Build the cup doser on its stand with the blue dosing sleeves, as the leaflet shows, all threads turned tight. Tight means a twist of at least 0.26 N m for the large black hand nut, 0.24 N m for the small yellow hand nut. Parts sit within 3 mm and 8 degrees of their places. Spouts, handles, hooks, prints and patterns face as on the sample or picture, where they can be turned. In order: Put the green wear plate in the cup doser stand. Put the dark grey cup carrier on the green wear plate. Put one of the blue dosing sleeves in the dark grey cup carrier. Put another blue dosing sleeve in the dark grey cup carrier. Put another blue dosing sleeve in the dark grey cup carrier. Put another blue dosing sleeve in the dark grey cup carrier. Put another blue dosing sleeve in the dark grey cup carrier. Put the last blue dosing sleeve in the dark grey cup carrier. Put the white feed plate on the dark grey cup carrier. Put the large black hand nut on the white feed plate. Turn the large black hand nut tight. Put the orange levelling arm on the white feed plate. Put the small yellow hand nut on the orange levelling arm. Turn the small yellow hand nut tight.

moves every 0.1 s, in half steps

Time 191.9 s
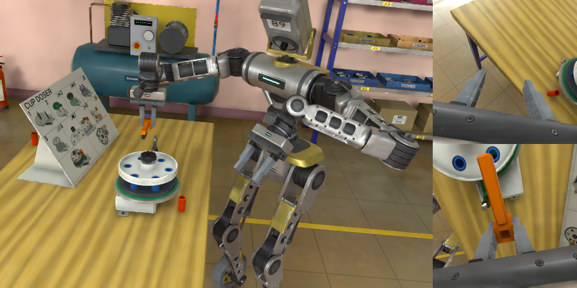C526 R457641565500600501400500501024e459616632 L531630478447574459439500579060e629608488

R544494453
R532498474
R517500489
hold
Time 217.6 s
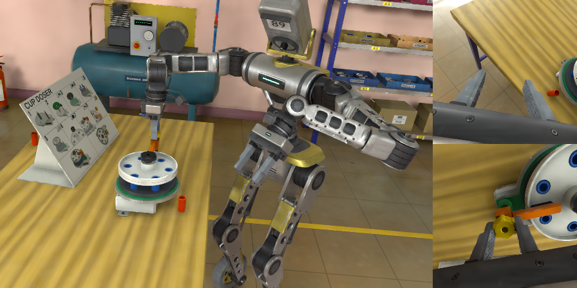C526 R463648560500600500488500401032e457605631 L531630478447574459439500579060e629608488

R500500500500610500500
R501500498500610500500e500498500
R501500498500610500500
R501500498500610500500
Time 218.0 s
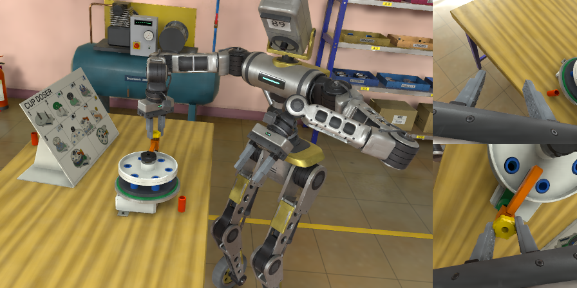C526 R463648560500600500420500440031e457605631 L531630478447574459439500579060e629608488

R501500498500610500500
R501500498500610500500
R501500498500610500500
R501500498500610500500
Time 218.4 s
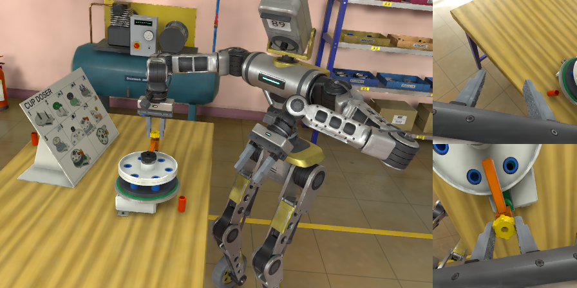C526 R463648560500600500401500516031e457606631 L531630478447574459439500579060e629608488

R499500497500610500500
R499500497500610500500
R499500497500610500500
R499500497500610500500e500500500
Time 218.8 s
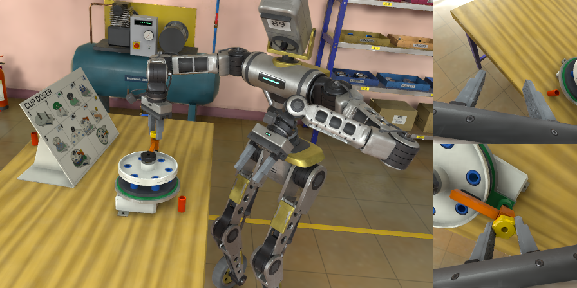C526 R463648560500600500435500576031e457607631 L531630478447574459439500579060e629608488

R499500497500610500500
R498500499500610500500
R498500499500612500500
R498500499500612500500
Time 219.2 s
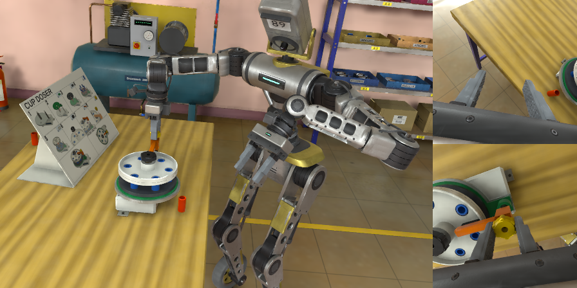C526 R463648560500600500520500598031e457607630 L531630478447574459439500579060e629608488

R498500499500610500500
R498500499500610500500
R498500499500610500500
R498500499500602500500e499498502
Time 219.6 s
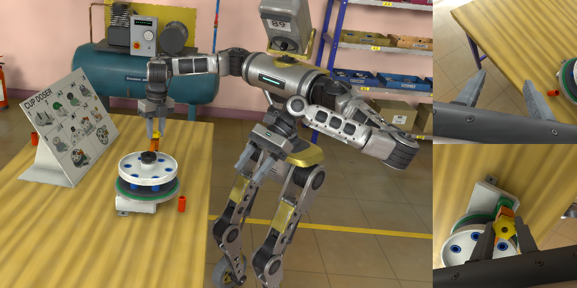C526 R463648560500600500584500554031e458608630 L531630478447574459439500579060e629608488

R498500499500566500500
hold
hold
R500500500500500500500
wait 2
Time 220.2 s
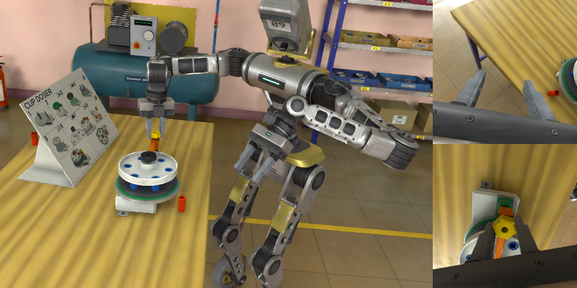C526 R463648560500600500593500536031e457608630 L531630478447574459439500579060e629608488

R500500500500500500512
hold
hold
hold
R500500500500492500500
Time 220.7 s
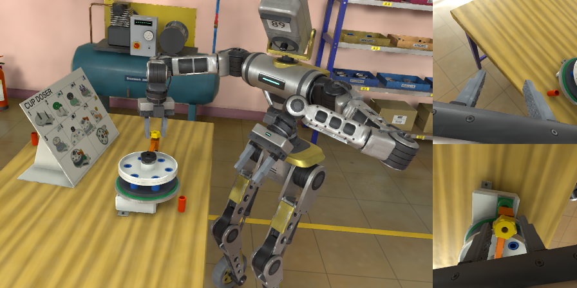C526 R463648560500600500593500536043e457608630 L531630478447574459439500579060e629608488

R500500500500456500500
R500500500500416500500
R500500500500396500500
R500500500500392500500
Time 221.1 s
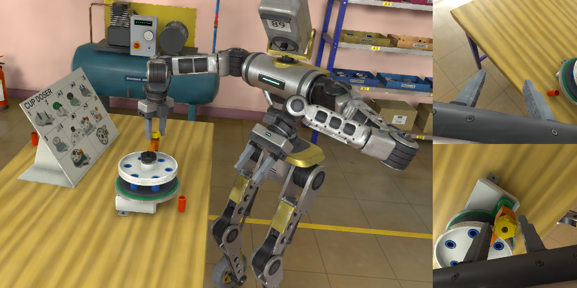C526 R463648560500600500564500577043e457607630 L531630478447574459439500579060e629608488

R500500500500392500500
R500500500498392499500
R500500500498392499500
R500500500500392500500
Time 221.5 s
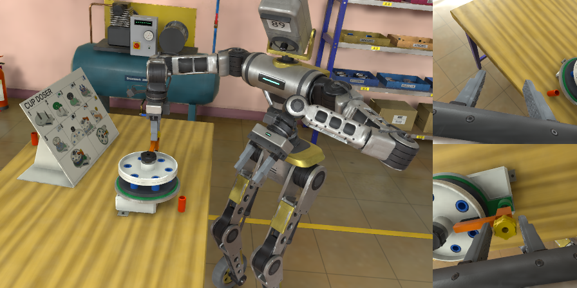C526 R463648560501600499490501600043e457607631 L531630478447574459439500579060e629608488

R500500500500392500500
R500500500500392500500
R500500500500394500500
R500500500500394500500
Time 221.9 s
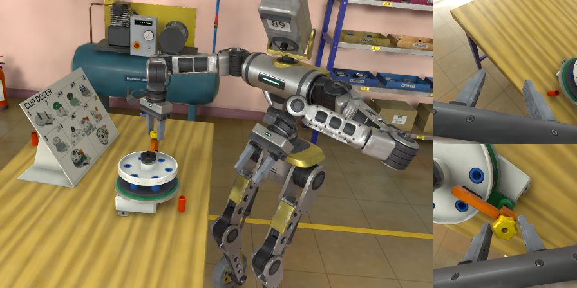C526 R463648560501600500423500563043e457606630 L531630478447574459439500579060e629608488

R500500500500392500500
R500500500498392499500
R500500500498392499500
R500500500500392500500
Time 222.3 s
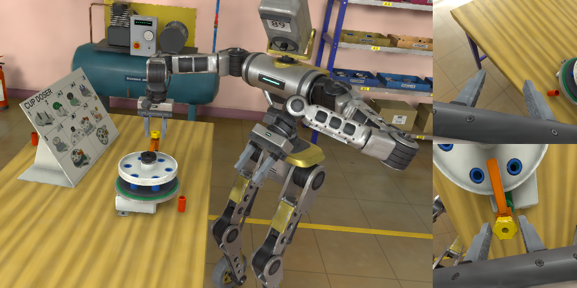C526 R463648560501600500401501490043e457606631 L531630478447574459439500579060e629608488

R500500500499392502500
R500500500500392500500
R499500502500392500500
R500500500500392500500
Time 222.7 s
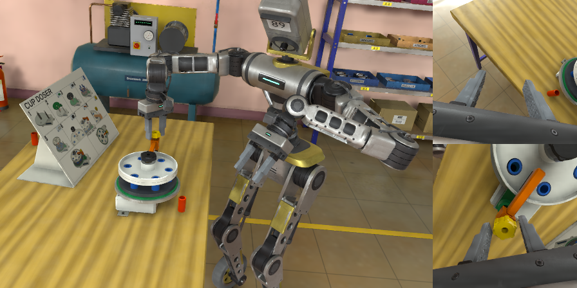C526 R463648560500600500437500422043e457605631 L531630478447574459439500579060e629608488

R500500500500392500500
R500500500500392500500
R500500500500392500500
R500500500500392500500e499490502
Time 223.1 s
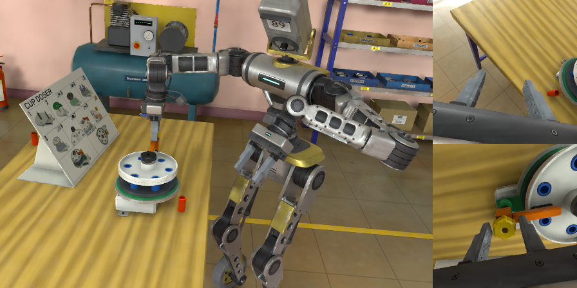C526 R463648560500600500511500401043e457605631 L531630478447574459439500579060e629608488

R500500500500392500500
R500500500500398500500
R500500500500428500500
R500500500500460500495
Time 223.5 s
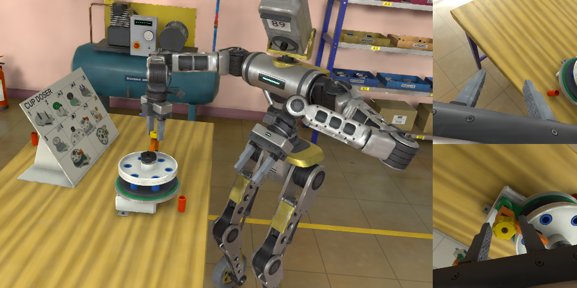C526 R463648560500600500572500430043e457604631 L531630478447574459439500579060e629608488

R500500500500482500500
R500500500500500500495
R500500500500542500500
R500500500500584500495
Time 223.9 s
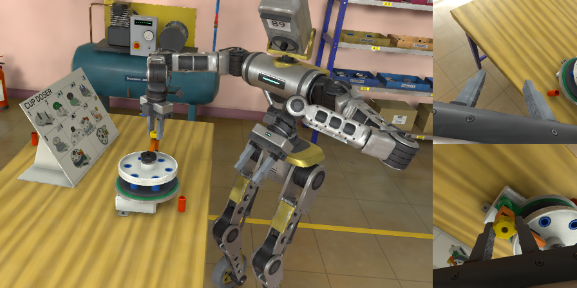C526 R463648560500600500569500428034e457604631 L531630478447574459439500579060e629608488

R500500500500606500500
R500500500500610500500
R500500500500610500500
R500500500500610500495
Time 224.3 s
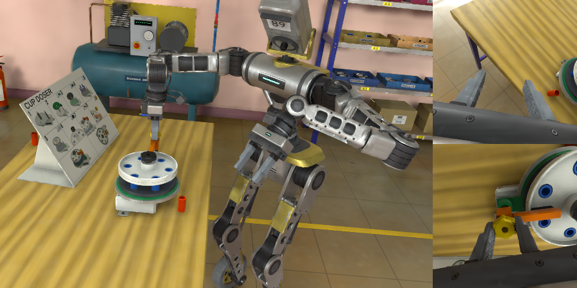C526 R463648560500600500498500400032e457604631 L531630478447574459439500579060e629608488

R501500498500610500500
R501500498500610500500
R501500498500610500500
R501500498500610500500
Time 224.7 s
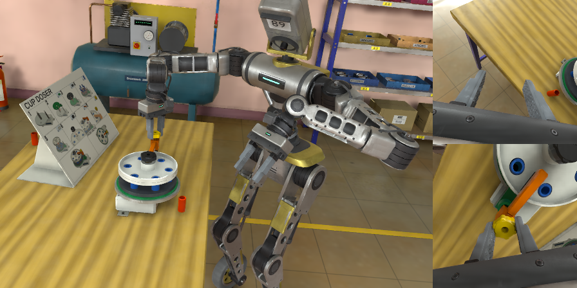C526 R463648560500600500426500432032e457605631 L531630478447574459439500579060e629608488

R501500498500610500500
R501500498500610500500e499496502
R501500498500610500500
R499500497500610500500
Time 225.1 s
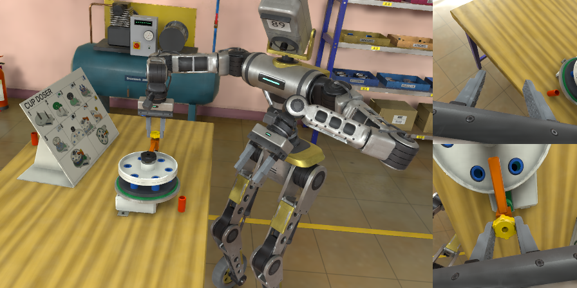C526 R463648560500600500400500506032e457605631 L531630478447574459439500579060e629608488

R499500497500610500500
R499500497500610500500
R499500497500610500500
R499500497500610500500
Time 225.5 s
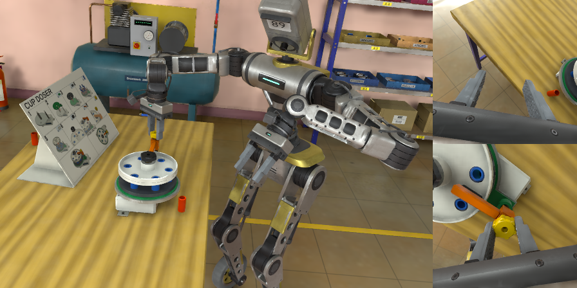C526 R463648560500600500435500576032e457606631 L531630478447574459439500579060e629608488

R499500497500610500500
R498500499500610500500
R498500499500610500500
R498500499500612500500
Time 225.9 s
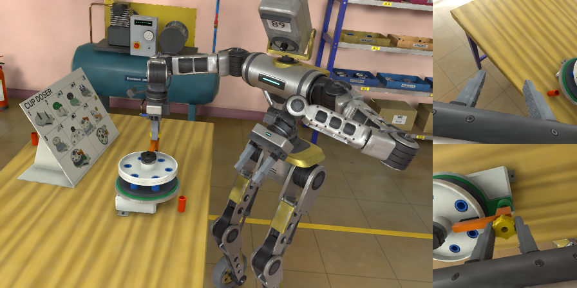C526 R463648560500600500510500600032e457607631 L531630478447574459439500579060e629608488

R498500499500612500500
R498500499500610500500
R498500499500610500500
R498500499500602500500
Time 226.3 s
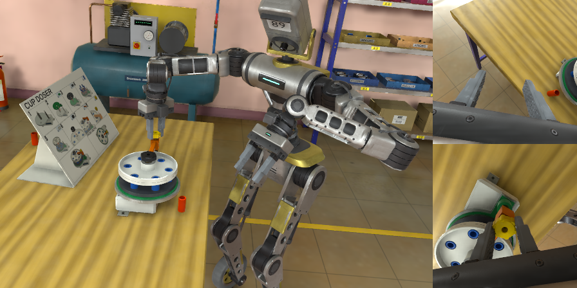C526 R463648560500600500579500562032e457608630 L531630478447574459439500579060e629608488

R498500499500566500500
hold
R500500500500504500500
hold
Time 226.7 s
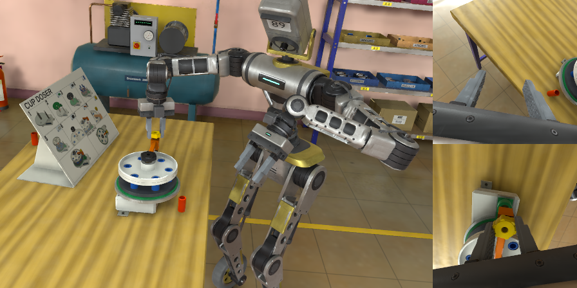C526 R463648560500600500593500536032e458609630 L531630478447574459439500579060e629608488

hold
R500500500500500500512
hold
hold
hold
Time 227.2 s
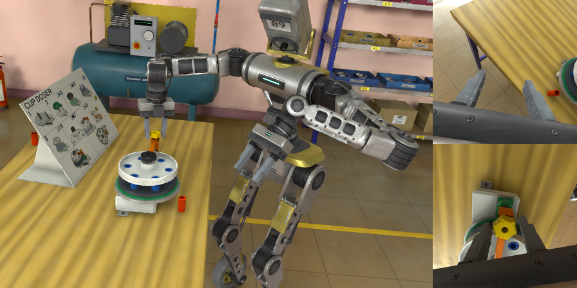C526 R463648560500600500593500536044e458609630 L531630478447574459439500579060e629608488

R500500500500492500500
R500500500500456500500
R500500500500416500500
R500500500500396500500
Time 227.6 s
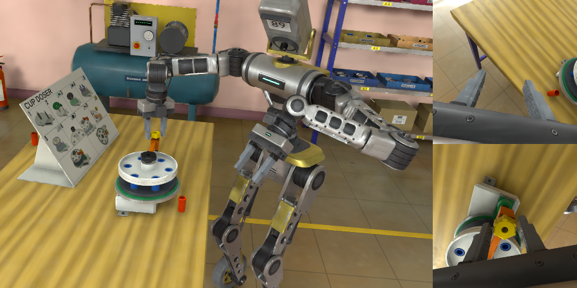C526 R463648560500600500578500563044e457609630 L531630478447574459439500579060e629608488

R500500500500394500500
R500500500500394500500
R500500500500392500500
R500500500500392500500e499488504
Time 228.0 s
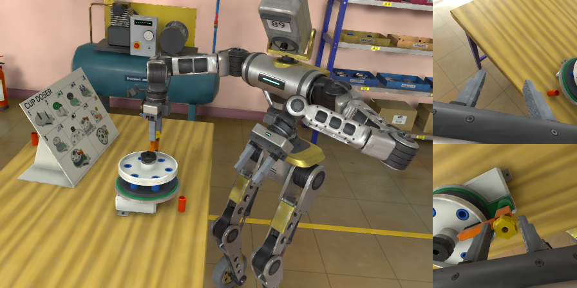C526 R463648560500600500511500599044e457608630 L531630478447574459439500579060e629608488

R500500500500394500500
R500500500498394499500
R500500500498392499500
R499500502500392500500
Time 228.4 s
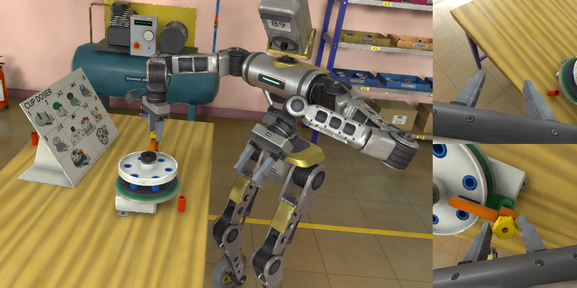C526 R463648560501600500437501578044e457606631 L531630478447574459439500579060e629608488

R500500500499394502500
R500500500500394500500
R500500500500392500500
R500500500500392500500
